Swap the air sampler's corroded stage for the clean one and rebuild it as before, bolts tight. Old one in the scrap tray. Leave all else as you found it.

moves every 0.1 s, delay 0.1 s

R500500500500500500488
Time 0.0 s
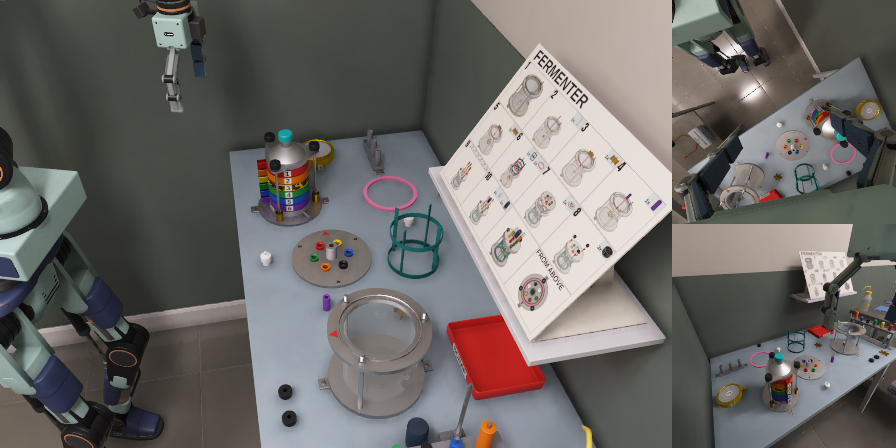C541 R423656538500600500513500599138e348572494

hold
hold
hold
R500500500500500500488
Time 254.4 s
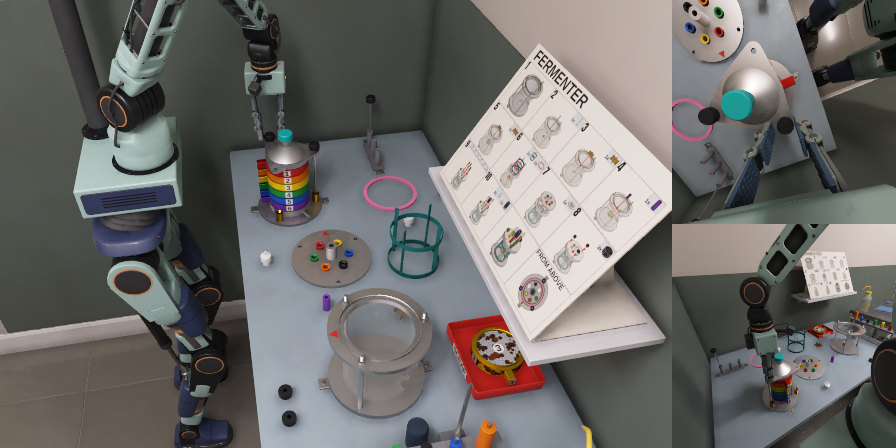C541 R457710586500600500402500482035e433583524

R500500500500442501500
R500501500500442500500e525525476
R500501500500441500500
R500500500500443500500
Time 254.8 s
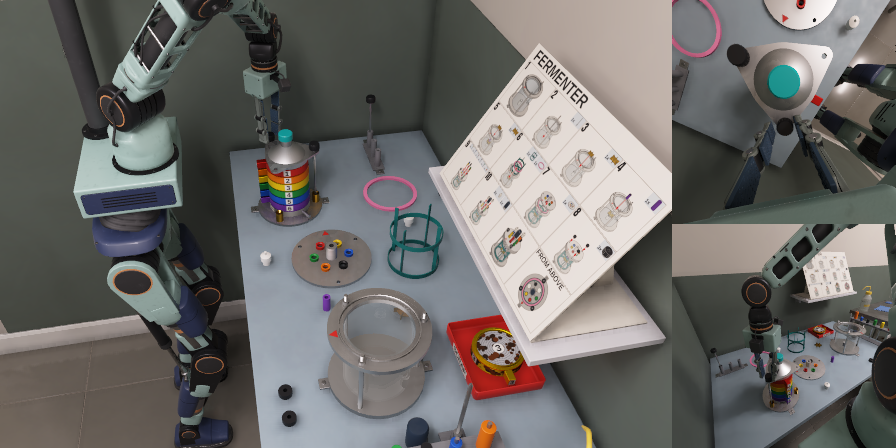C541 R457710586500600500453500412035e443593513

R500500500500449500465
R499500500500467500500
R500501500500491501500
R500500500500520500500
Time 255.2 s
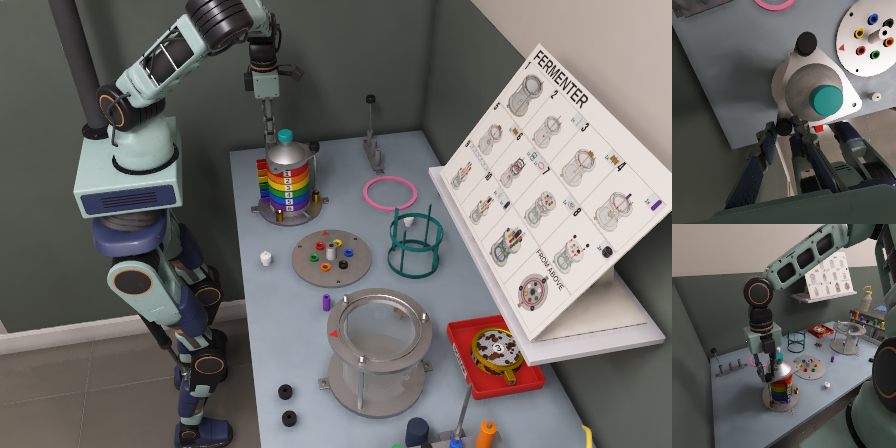C541 R457710586500600500521500402027e451602507

R500500500500545500500e485481512
R500500500500556500500
R500500500500560500500
R500500501499560499500
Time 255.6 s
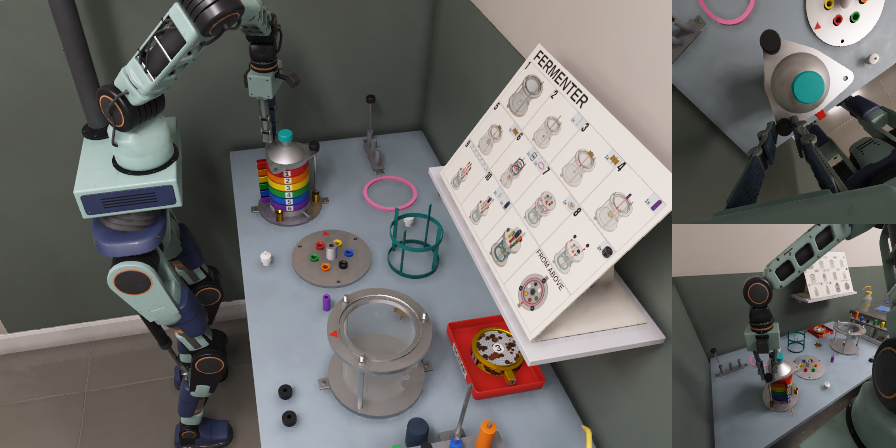C541 R457710586500600501469500405025e445595511

R500500501499559499500e477477524
R500500501500558500500
R501500501500559500500
R501500502499560499500
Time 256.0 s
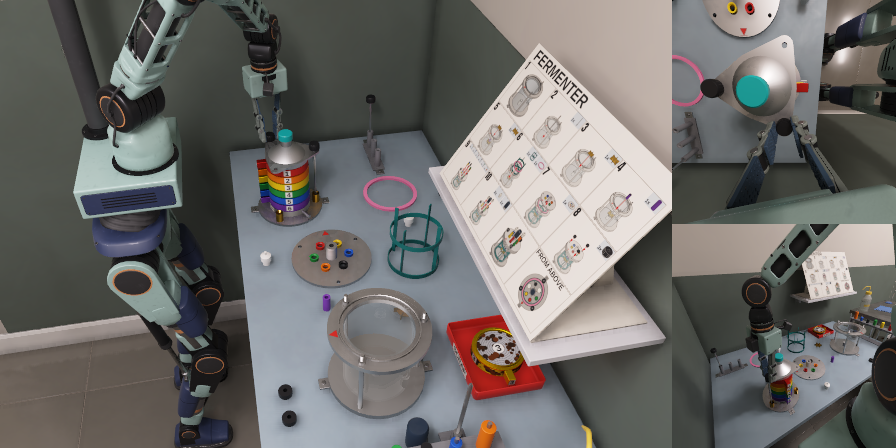C541 R457711586500600501406500465025e435585521

R502500502499559499500
R502499502500560499500e483489521
R503499502500559499500
R503499502500559499500
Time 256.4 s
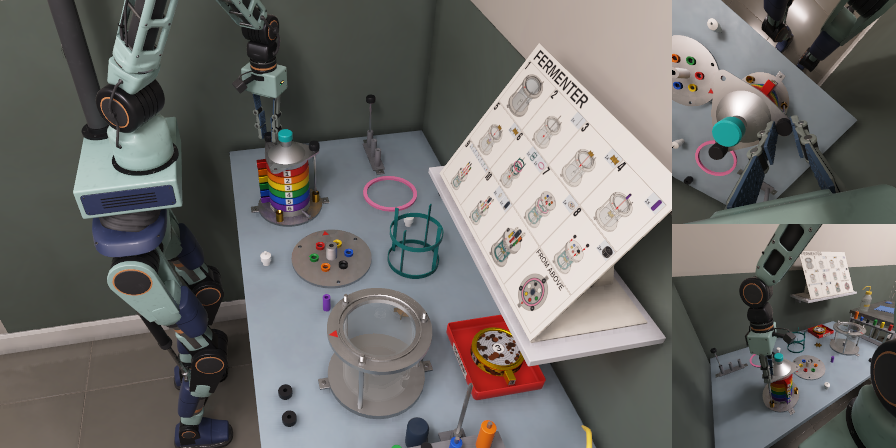C541 R456711586499600500414499552025e426579532

R503499502500559499500
R504499501500559499500
R504499501499560499500
R504499501499560499500
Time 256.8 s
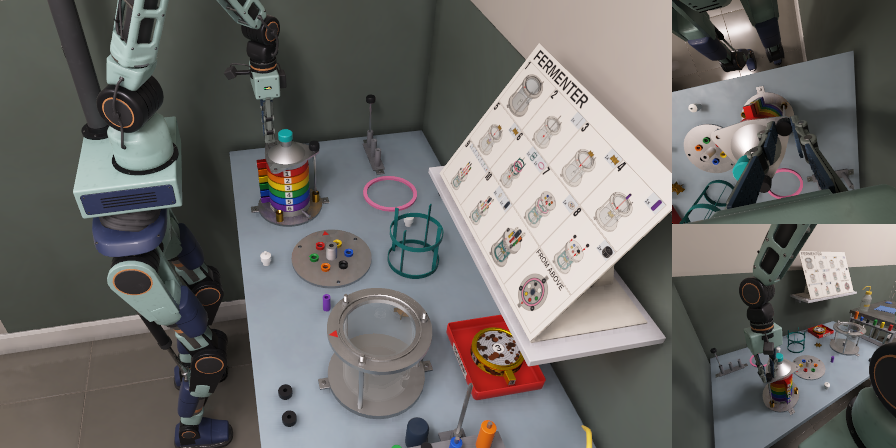C541 R456711586499600501486499599025e421576539

R504499500499559499500
R504499500499559499500e494499507
R504499500498559499500e495499506
R504499499498560499500e495499507
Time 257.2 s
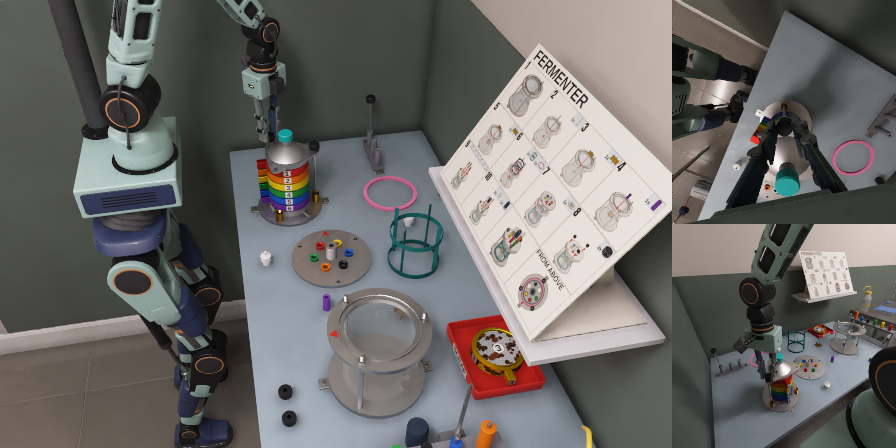C541 R456711587499600501568500573025e417575543

R503499499499558500500
R503499499499558500500
R503499499499554500500
R502499499499533500500
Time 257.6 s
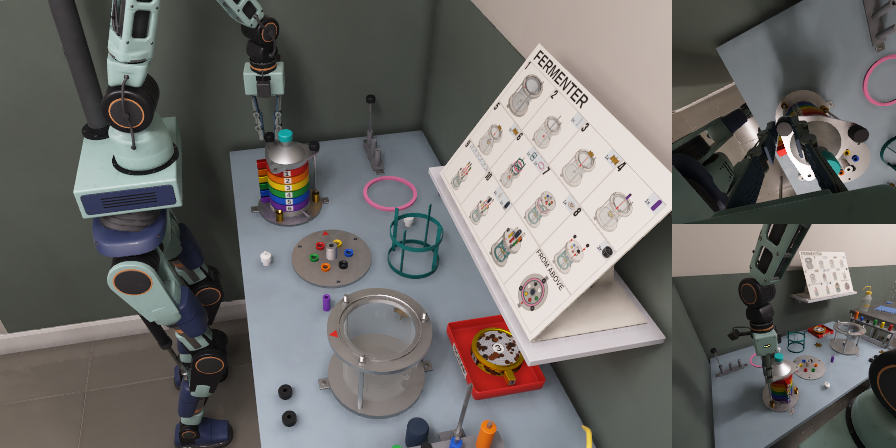C541 R456711587500600501600500493025e415575546

R502499499499511500500
hold
R502499499500500500500
hold
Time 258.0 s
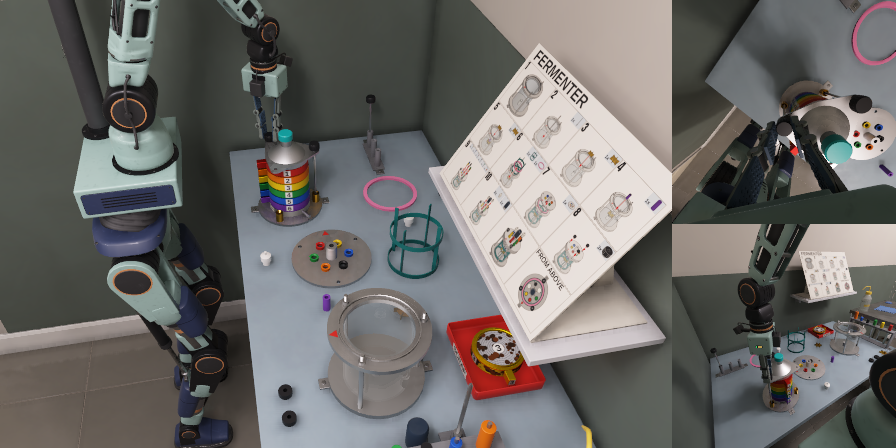C541 R457711587500600500593500464025e415575547

hold
R502499499500497500510
R502499499500494500500
R501499499500485500500
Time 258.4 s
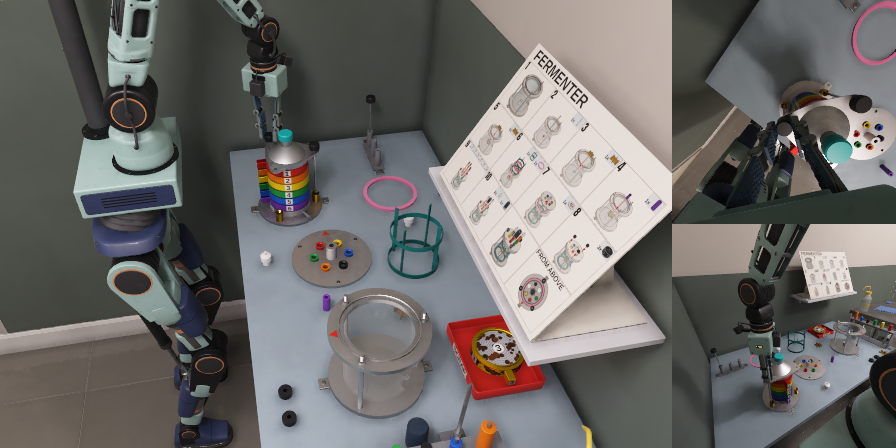C541 R457711587500600501593500464028e415575547

R499500499499473500500
R499500500499458500500
R499500500500446500500
R500501500500441501500e507501492
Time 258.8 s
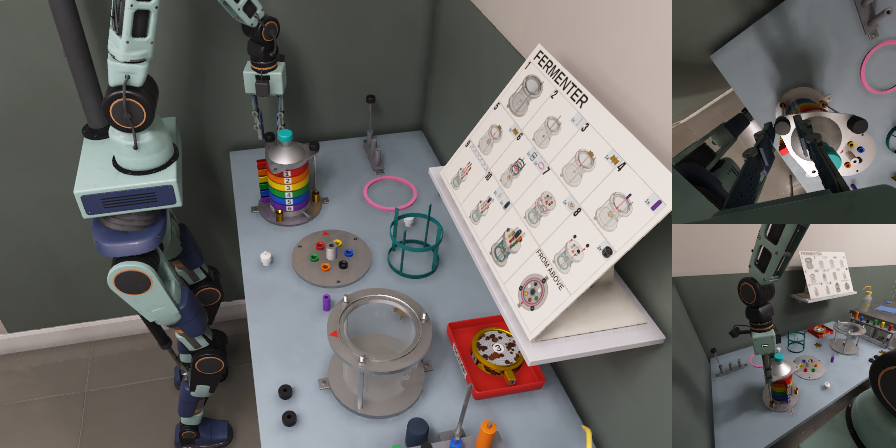C541 R457711586500600500600500503036e415575546

R500501499500441501500
R500500500500440500500
R500500500500440500500e507501491
R500500500500440500500
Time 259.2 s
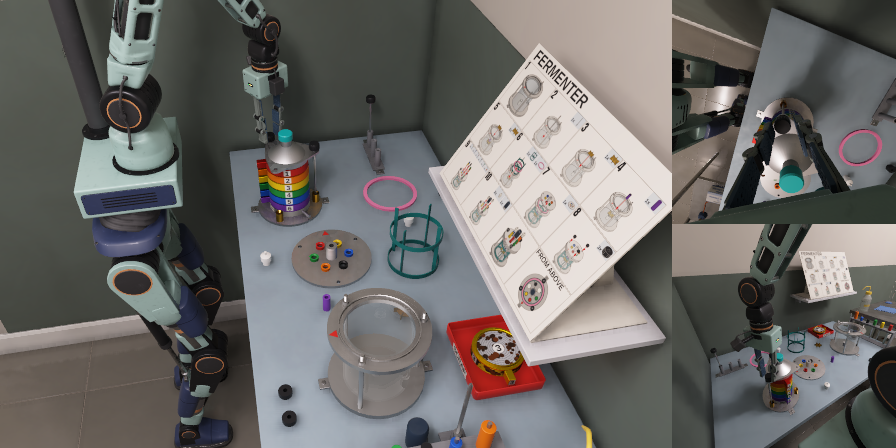C541 R457711586500600500561500579036e417575543

R501500500500441501500
R499500500500441500500e510503488
R499500500500440500500
R500500499500441501500
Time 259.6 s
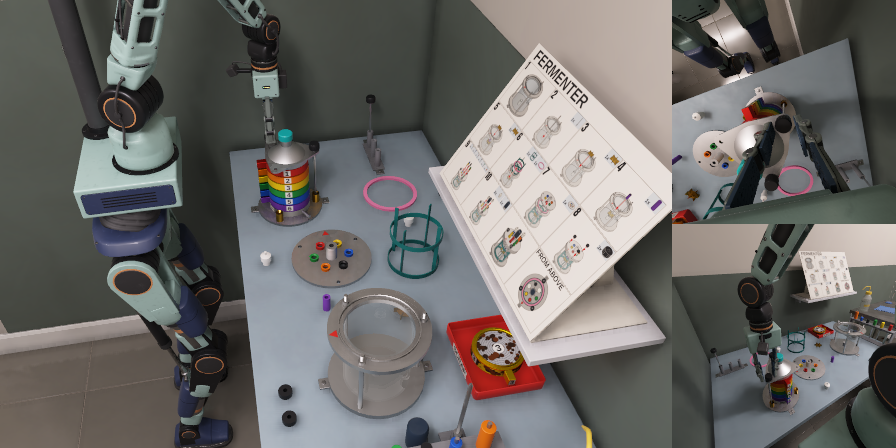C541 R457711587500600500476500597036e421576538

R500501500500441501500
R500501500500441500500e516509480
R500500500500440500500
R500500500500440501500
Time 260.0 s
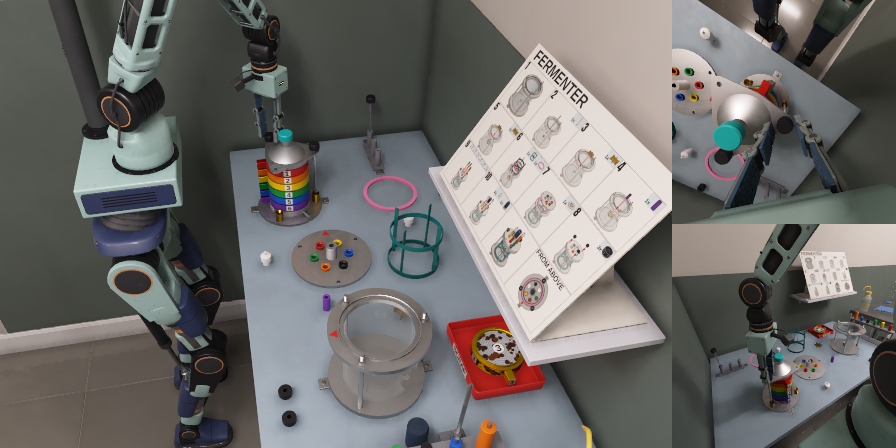C541 R457711586500600500410500543036e427579531

R500500500500441501500
R500501500500441500500e523518475
R500501500501441500500
R500501500500440501500
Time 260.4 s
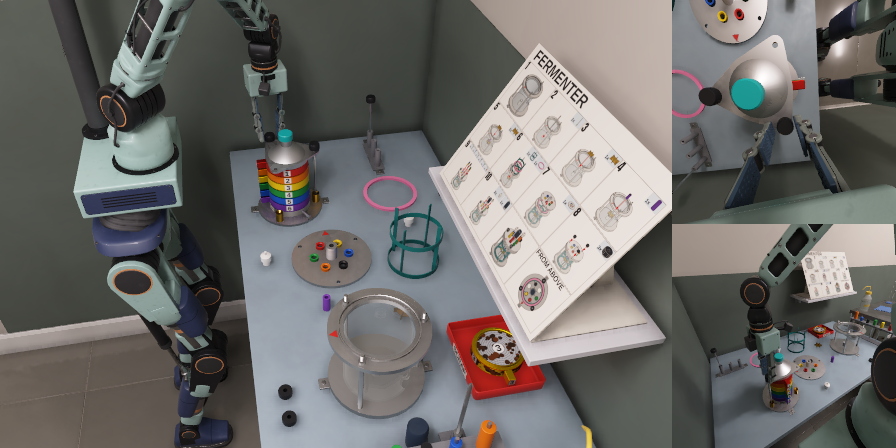C541 R457711586500600500410500456036e436585521

R500500500500443500500
R500500500500453500500
R499500500500466500464
R500500501500480500500e509511492
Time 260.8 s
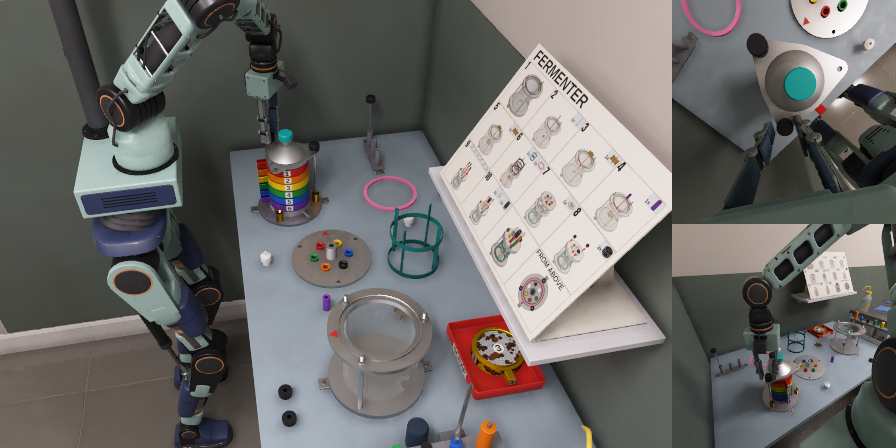C541 R457711586500600500471500404036e445595512

R500501500500495500500
R500500500500517500500
R500500500500537500500
R500500500500551500500
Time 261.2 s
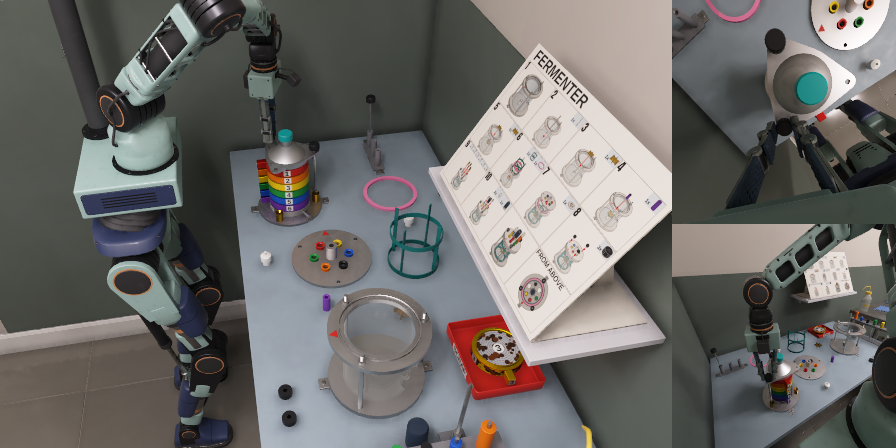C541 R457711586500600500478500402026e446596511

R500500501500557500500
R500500501500558499500
R501500501500560499500e478480524
R501500501500560500500
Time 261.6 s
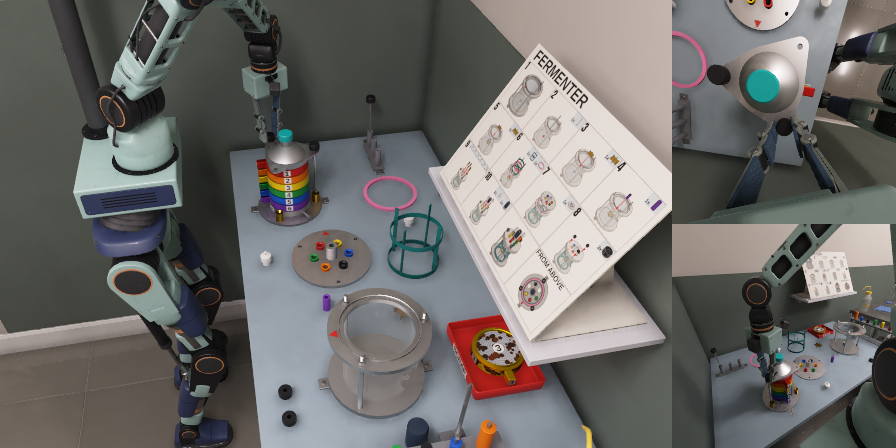C541 R457711586500600500414500448025e437586520

R501499502500559499500
R502499502499559499500
R502499502499559500500
R503499502500559499500
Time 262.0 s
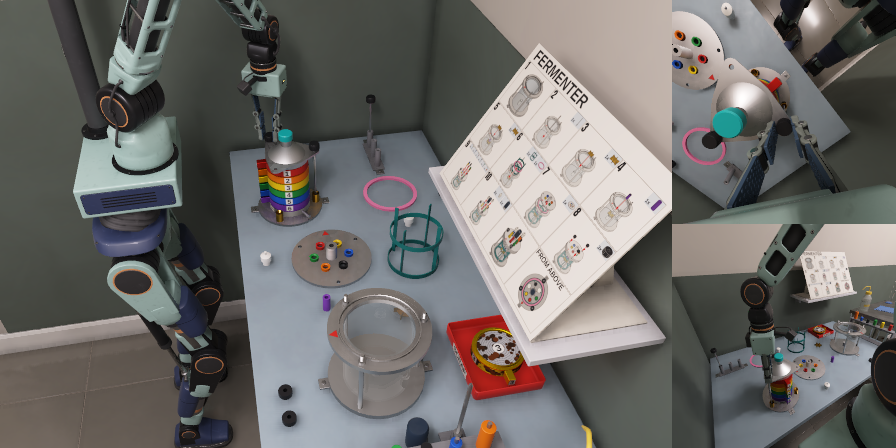C541 R456711586499600500406499535025e428579530

R503499502500560499500e485493516
R503499501500559499500
R503499501500560499500
R504499501499560499500
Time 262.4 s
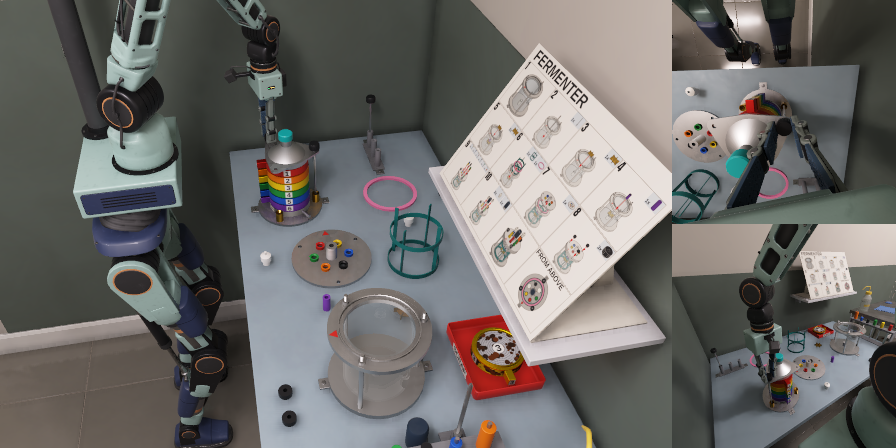C541 R456711586499600501468499595025e422576538

R504498501499559499500
R504498500499560499500
R504498500499560499500e494498507
R503498500499560499500e495499506
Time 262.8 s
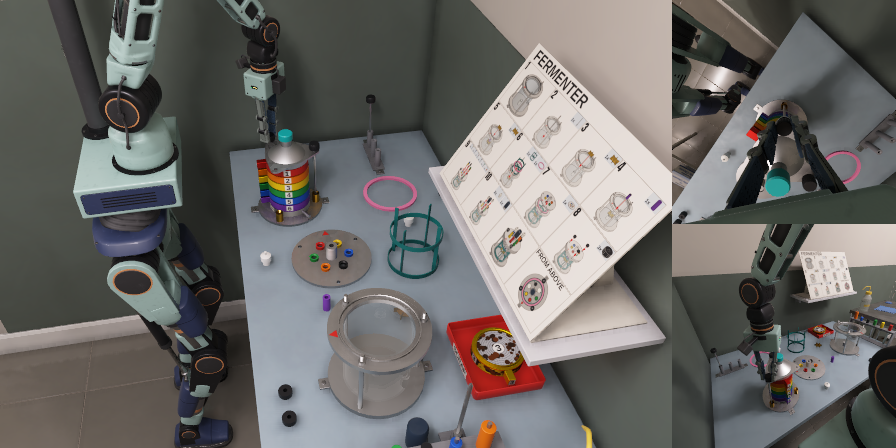C541 R456711586499600501553500585025e418575543

R502498501499560499500
R501498502500555499500
R501498503500548499500
R502499503500529500500
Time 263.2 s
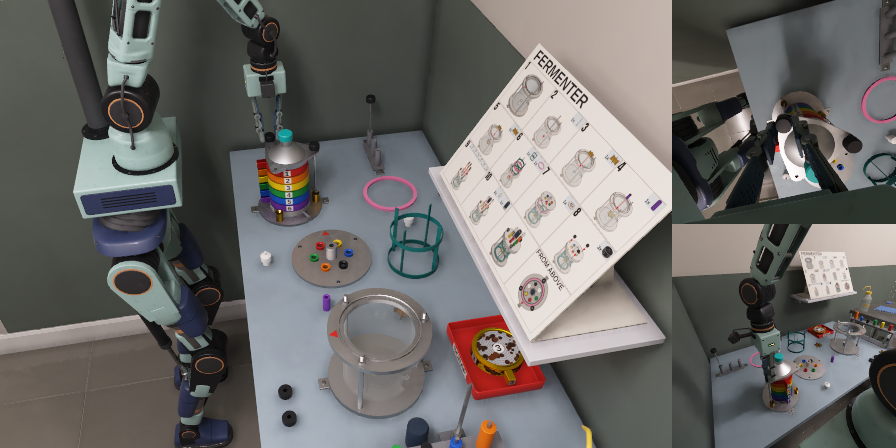C541 R456711586500600500599500515026e416575545

hold
R503499502501503499500
hold
hold
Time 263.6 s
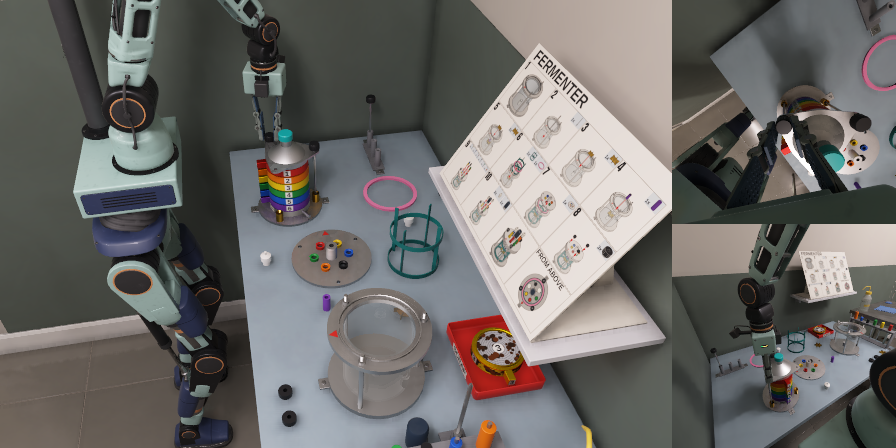C541 R456711586499600500600501490025e415575546

R502499501501501499517
hold
R502499501500500500500
hold
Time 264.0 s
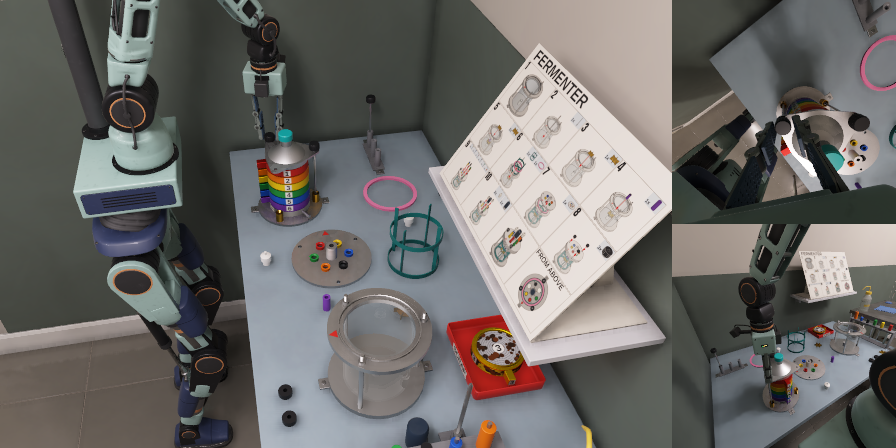C541 R457711586500600501599500489036e415574546

hold
hold
hold
R500489501500499500500
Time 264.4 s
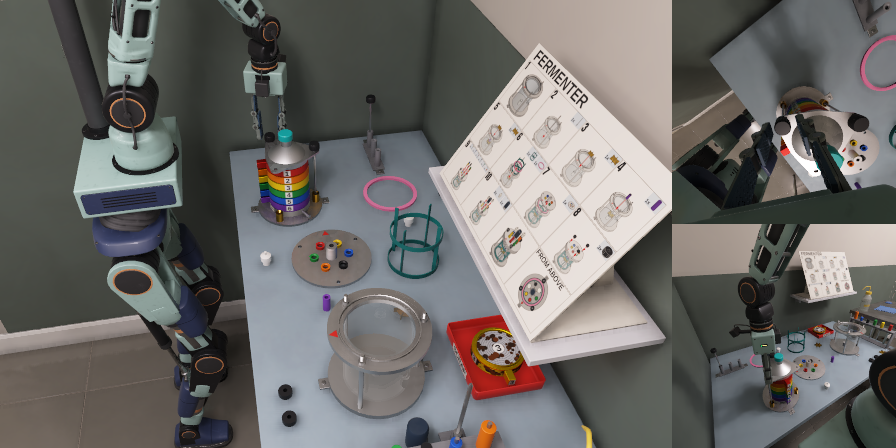C541 R457711586500600500599500489043e415575546

R502478503500496500500
R511473512500485500500
R522475521500473500500
R534483529500464500500
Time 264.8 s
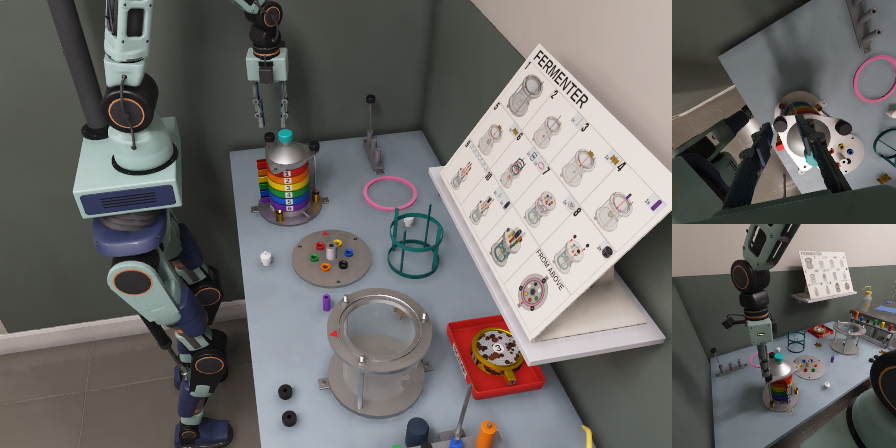C541 R460701590500600500600500505043e411573545

R541492534500458500500e546515504
R545501536500455500500
R548505536500455500500
R547507536500455500500
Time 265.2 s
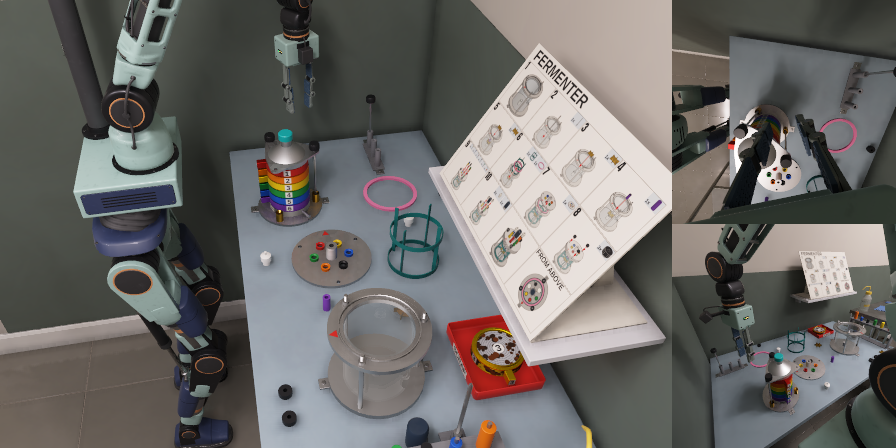C541 R478699605499600500577500563043e428579547

R547507536501454499500
R544507534501454499500
R542506533501455499503e540539513
R539506533501455499500e536541515
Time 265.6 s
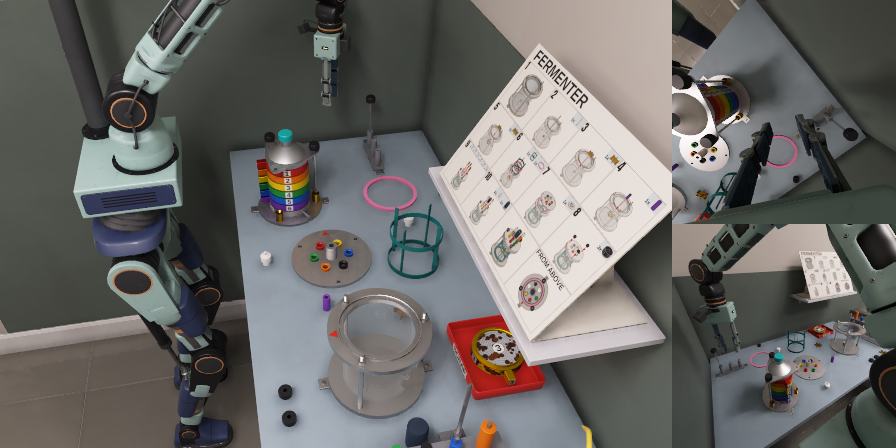C541 R498701620499600500519500598043e450594553

R537506531500455499500
R534505530500455499500
R533504530501456499500
R531503528501458500500
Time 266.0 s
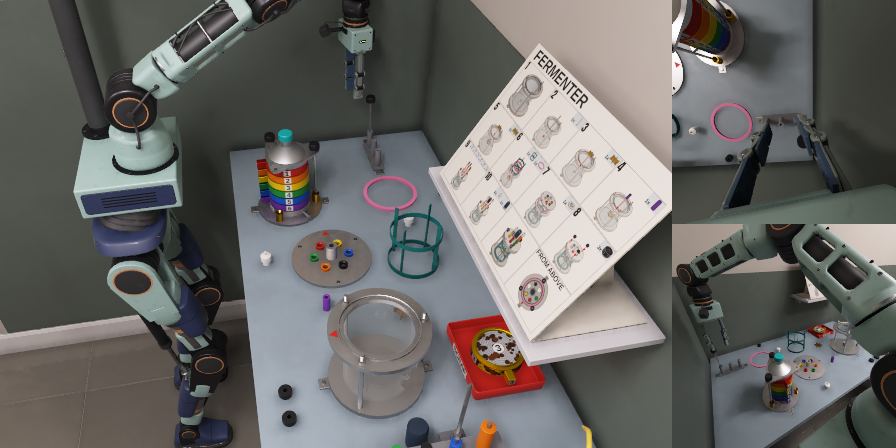C541 R514703633499600500454500589046e463613562

R528503524500464499500
R520503518500474499500
R511501511501484499500
R505499505501492499500
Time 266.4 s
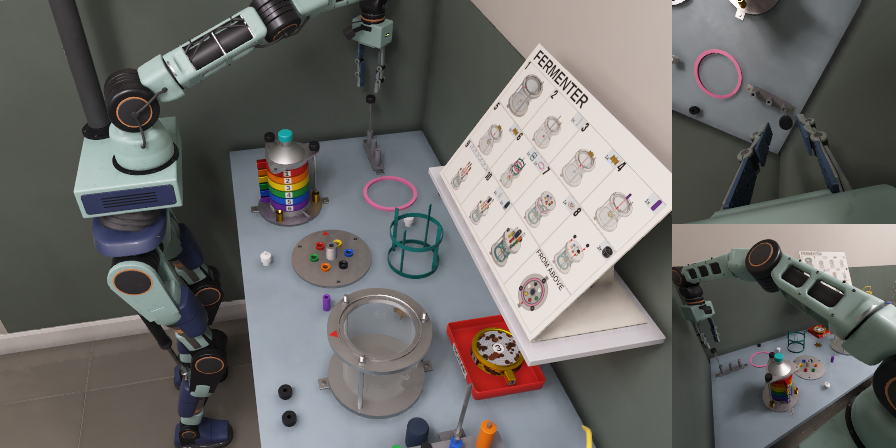C541 R524705642499600500419499558046e467629575

hold
R500500501
hold
R500501500500500499497
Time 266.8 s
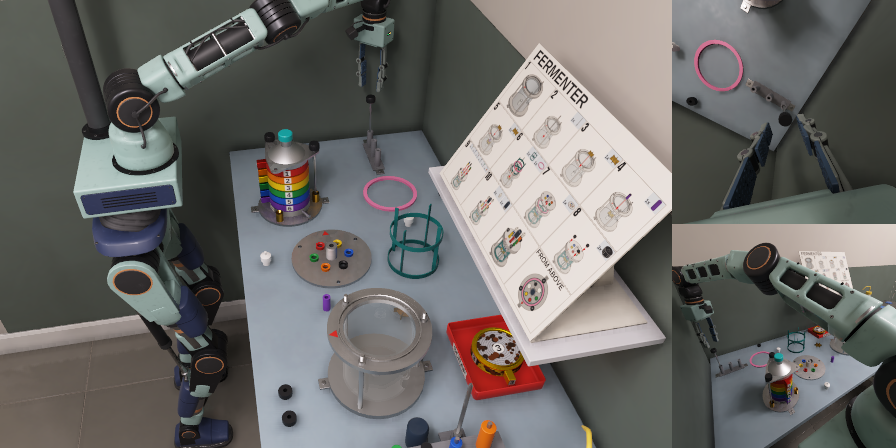C541 R525705643500600500416499555046e467631577

R500506501
R500512502499500499495
R500518503498500499500
R500520502
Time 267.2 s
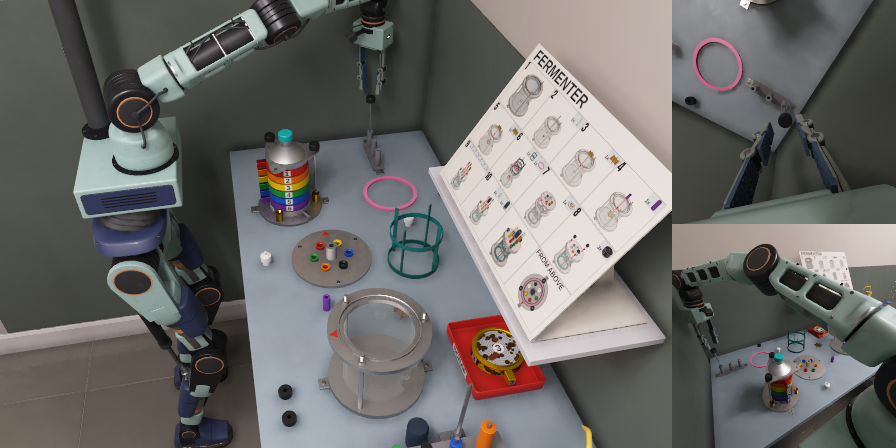C541 R525708643501600499416501555040e467632577

R501518501499500499500
R501514499500500499460
R500507500
hold
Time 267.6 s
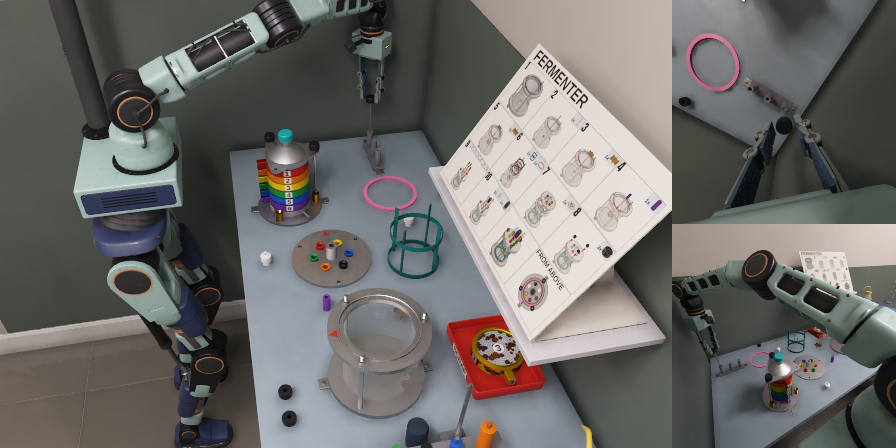C541 R525716644502600498416503555029e467635578

R500500500
hold
hold
hold
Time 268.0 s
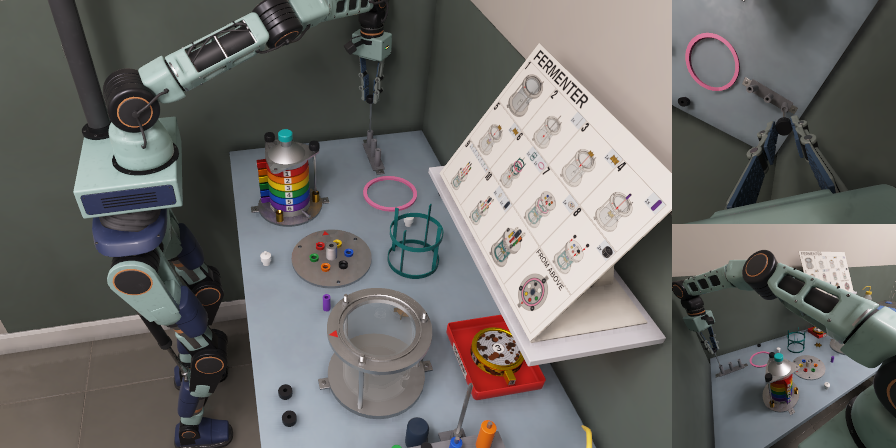C541 R525716644502600498416503555025e468634578

hold
R500490500
R500479499
R500469499501500500500e499491498
R500463499501500501500
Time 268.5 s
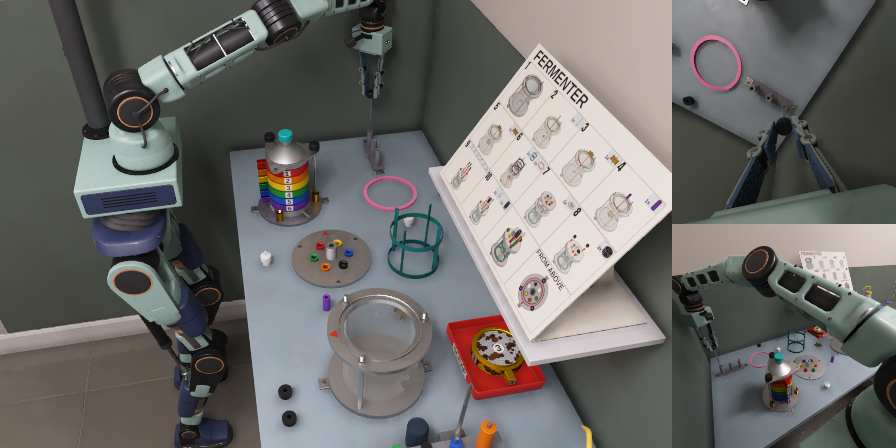C541 R525710643502600499416502555025e467633578

R501461498
R499462497501499501500
R494469488501490501500
R490474476500480500500
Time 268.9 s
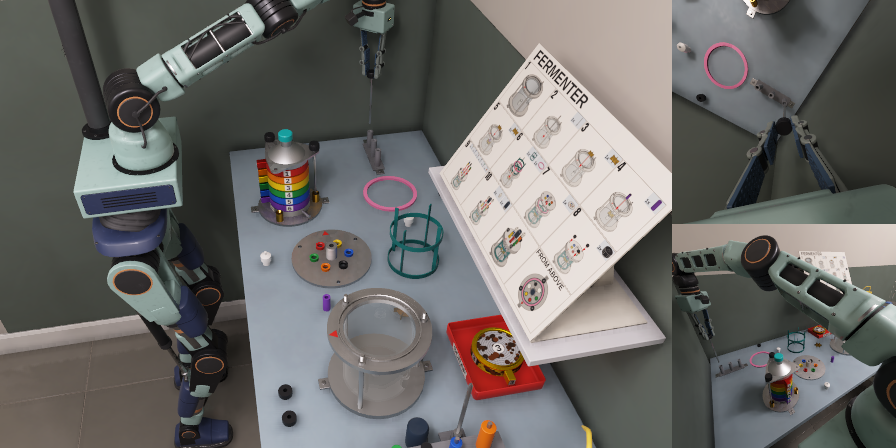C541 R525694642501600500415501553025e465628577

R483475464500470500500
R478474457500462501500e496462444
R475474453499459501500e492467443
R475474451499458502500
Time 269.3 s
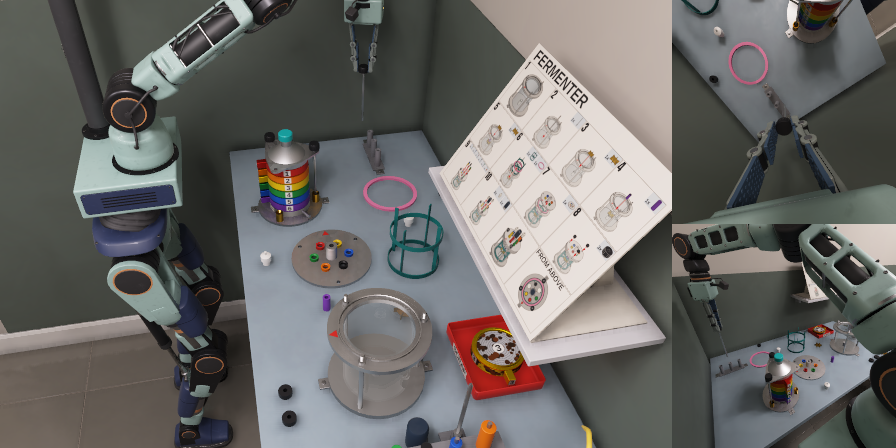C541 R517682626502600501400502507025e464612558

R473475450499459502500
R472478451499461502500
R471479450499462501500e476479450
R471480450499463501500e475483450
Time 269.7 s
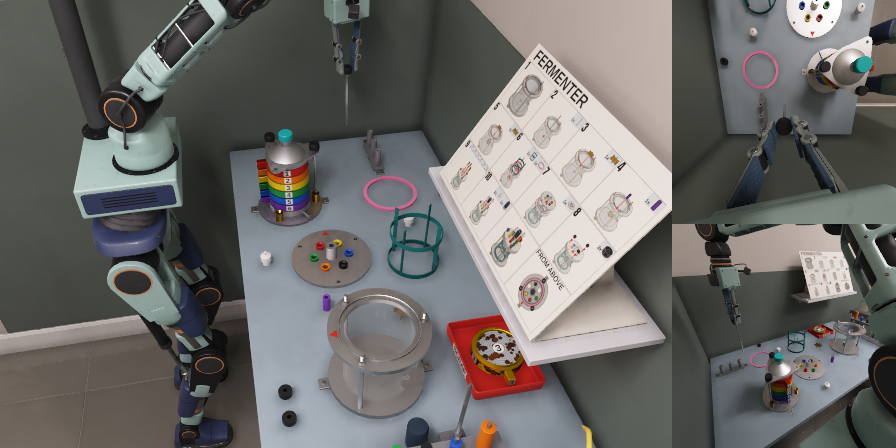C541 R505672605502600501414502449025e455599535

R471481450499464502500e473487452
R470481451499464502500e472492452
R468483452500465502500e472498452
R465485452500466501500e471503450
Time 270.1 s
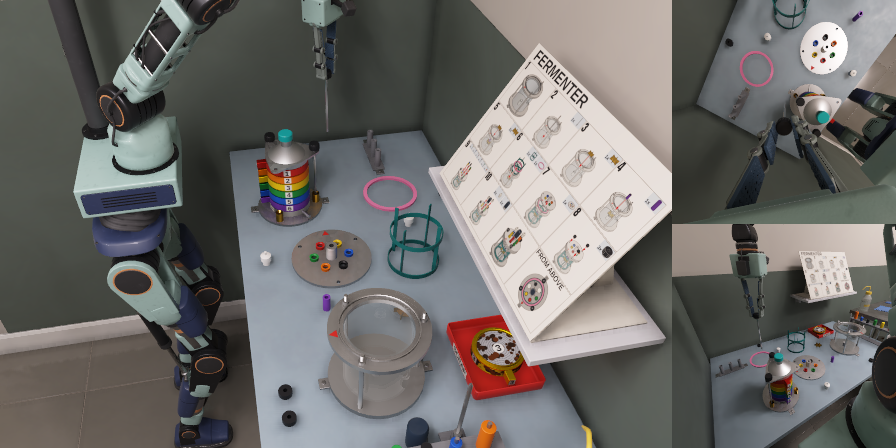C541 R492664584502600501453501412025e443592513

R461490455499468501500e473509450
R457495459499469502500
R455499464499472502500
R458501469500477502500
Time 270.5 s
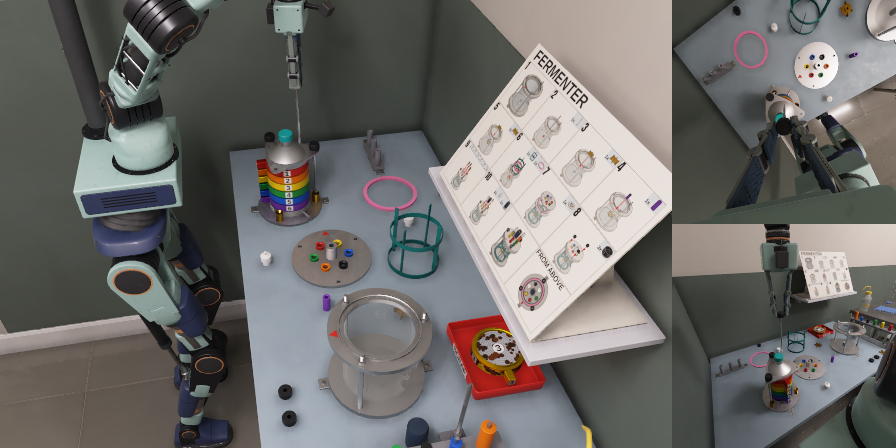C541 R475661565502600500498500400025e430595491

R468502477500484501500
R480502487500490501500
R491501495
R498500499
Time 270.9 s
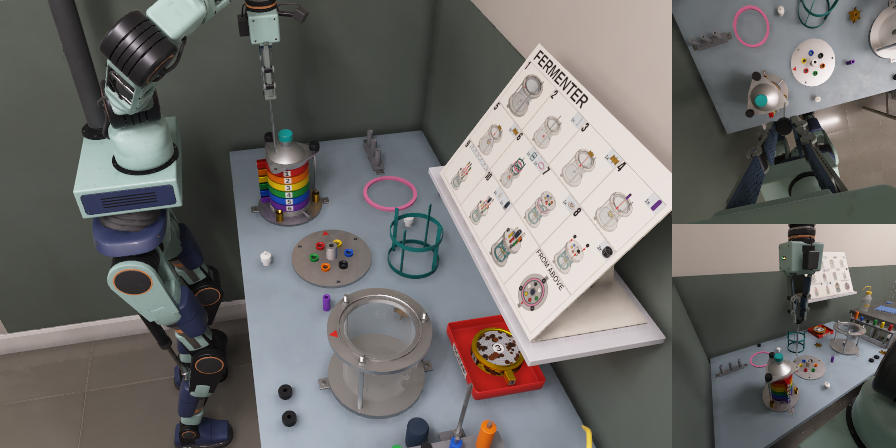C541 R463662556502600500520500402025e423603478

R500500500500500501500
hold
R500501500
R501507500
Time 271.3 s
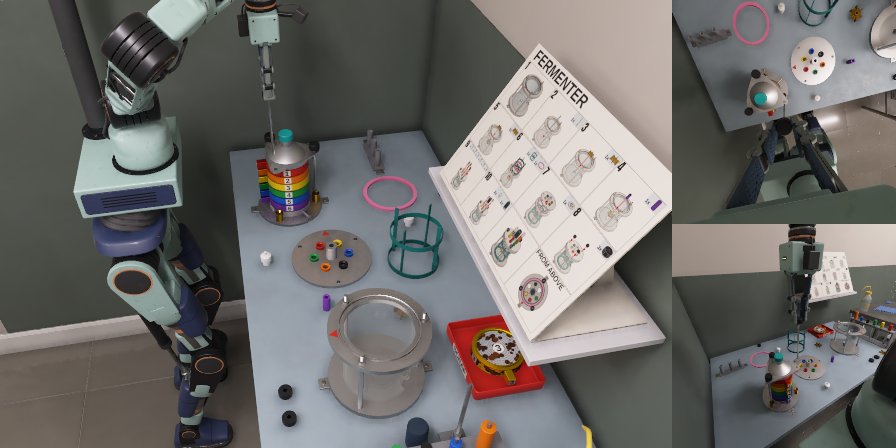C541 R462662556501600500520500402025e423603478

R501514499
R501518499501499501500
R500520500
R500516500501500500500
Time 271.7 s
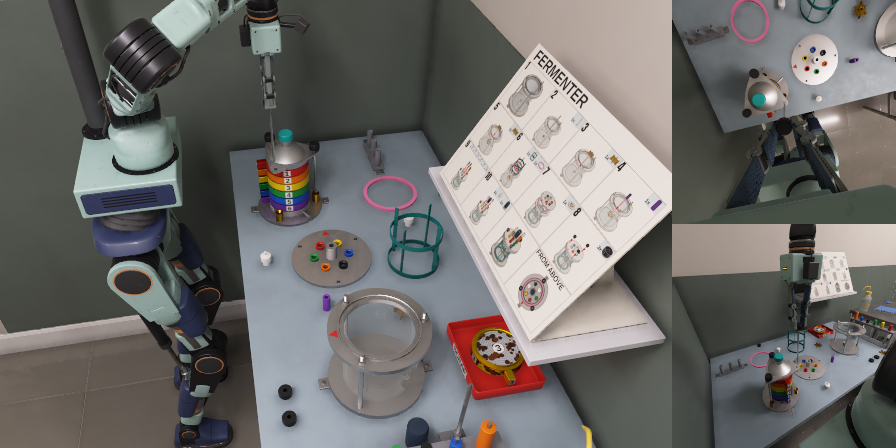C541 R463668556500600501521501402025e424605477

R500512500
R500509500
R500508500
hold
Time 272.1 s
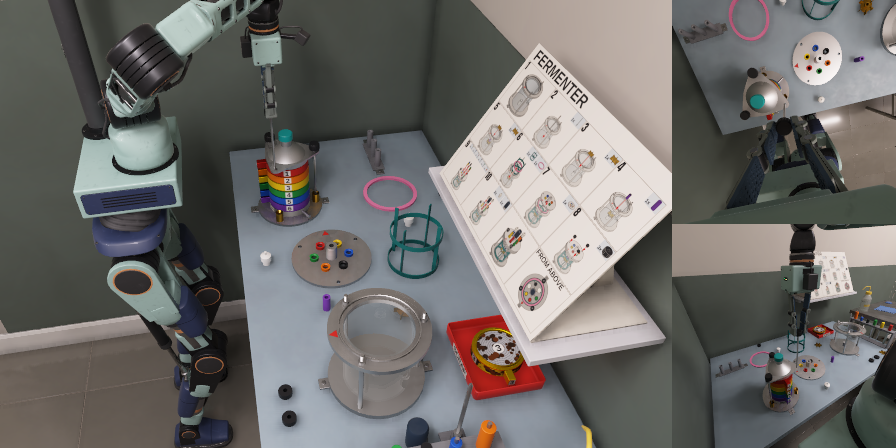C541 R463674556500600501521501402025e425607475

hold
hold
R500511500
R500523500
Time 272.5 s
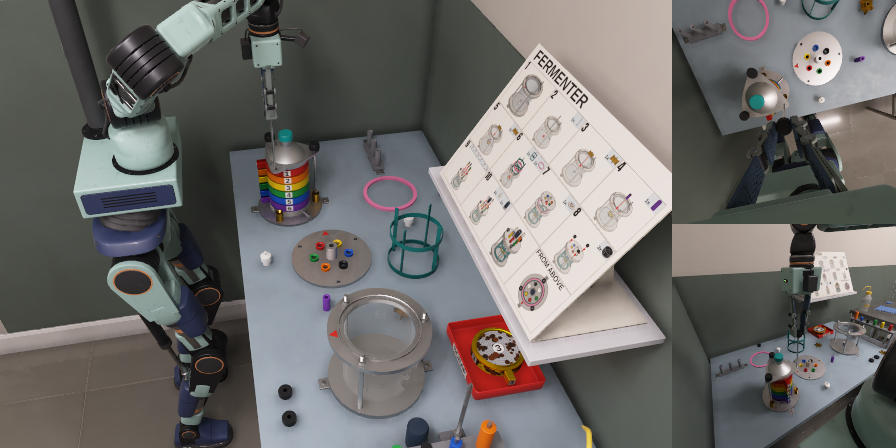C541 R463675556500600502520502402025e425607475

R500535500
R500543500
R500547500
R500545500
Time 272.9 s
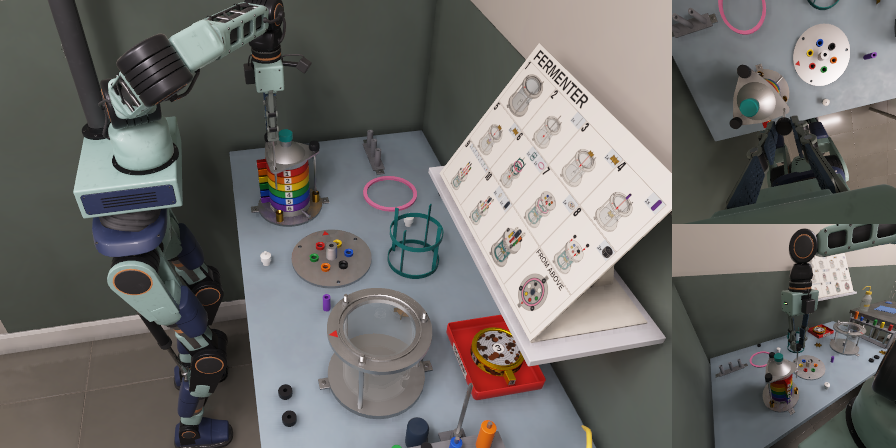C541 R463691556499600501520501402025e428610474

R500537500
R500527500501500500500
R500514500
hold
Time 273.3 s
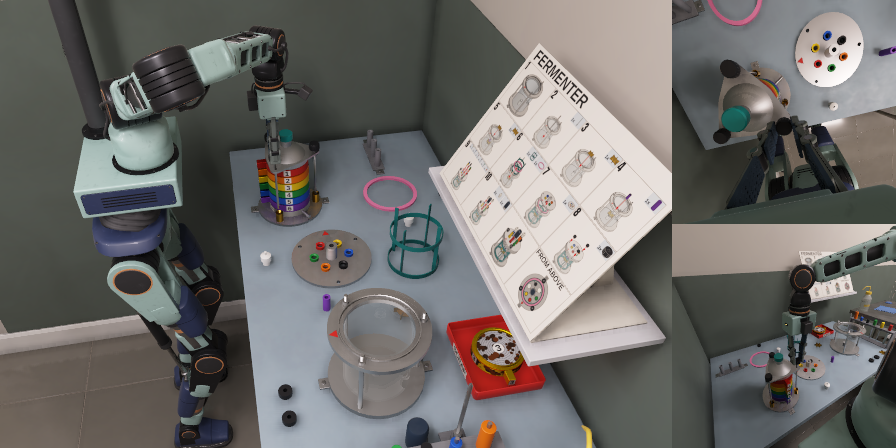C541 R463706556499600502521502402025e433614475

hold
hold
R501503499
R502507498499500500500
R501509499
